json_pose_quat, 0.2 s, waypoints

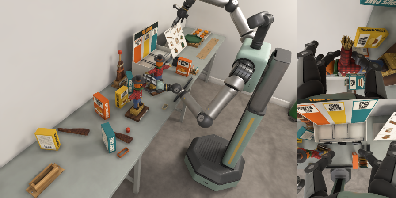R 713 -225 483, 42 3 -91, 4 -100 -2, 62, tips 0 -41 145, 23 102 129, 0 39 147, -23 102 129. L 657 350 207, 92 39 -4, -5 1 -100, 26, tips 0 22 144, 23 -77 145, 0 -22 147, -23 -78 145. Base. Camera 70 1435 1095, 35 -69 -63, -87 -49 6
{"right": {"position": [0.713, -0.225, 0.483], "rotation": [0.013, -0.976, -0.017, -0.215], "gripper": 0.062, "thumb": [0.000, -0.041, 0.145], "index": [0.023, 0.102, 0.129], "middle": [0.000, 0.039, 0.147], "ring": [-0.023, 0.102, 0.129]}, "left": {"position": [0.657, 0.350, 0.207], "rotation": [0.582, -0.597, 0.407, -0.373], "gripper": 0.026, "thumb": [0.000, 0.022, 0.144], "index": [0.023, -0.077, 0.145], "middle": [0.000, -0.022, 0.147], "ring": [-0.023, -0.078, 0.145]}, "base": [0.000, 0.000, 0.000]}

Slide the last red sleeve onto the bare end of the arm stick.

{"right": {"position": [0.713, -0.224, 0.484], "rotation": [0.012, -0.976, -0.017, -0.215], "ring": [-0.023, 0.102, 0.130]}, "left": {"position": [0.657, 0.351, 0.207], "middle": [0.000, -0.022, 0.146], "ring": [-0.023, -0.079, 0.145]}}
